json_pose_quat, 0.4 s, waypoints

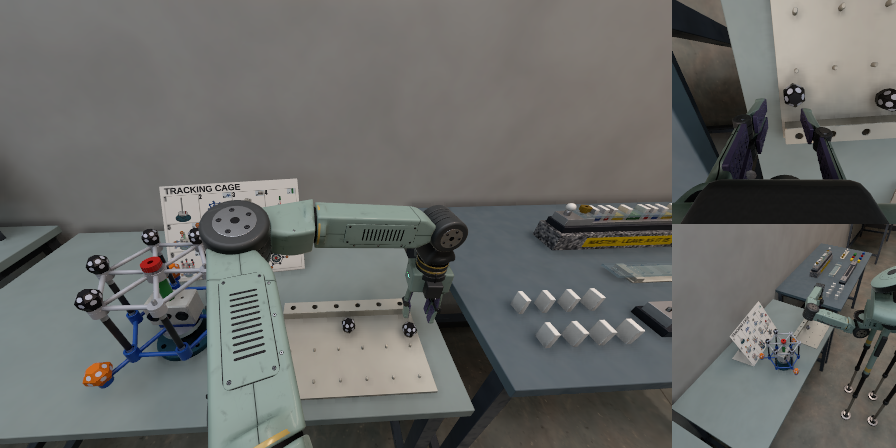R 570 -312 70, 0 0 -100, 27 96 0, 43. Base. Camera 242 -22 582, 81 -21 -55, -25 -97 0
{"arm": {"position": [0.570, -0.312, 0.070], "rotation": [0.000, -0.139, -0.990, -0.001], "gripper": 0.043}, "base": [0.000, 0.000, 0.000]}

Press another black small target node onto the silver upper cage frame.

{"arm": {"position": [0.567, -0.307, 0.070], "rotation": [0.000, -0.131, -0.991, -0.001]}}
